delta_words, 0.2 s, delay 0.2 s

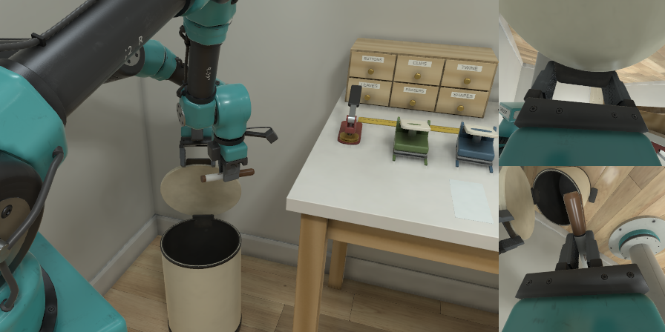R -44 518 951, -2 98 19, 41 18 -89, 15. L -141 594 1148, 2 82 -57, 100 0 4, 75. Camera 1192, 0 47 88, 100 -1 0

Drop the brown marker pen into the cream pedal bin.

R left 31 down 88 away 47 tipaway 3 cw 3 tipleft 3 close 15 L right 0 tipaway 0 close 8
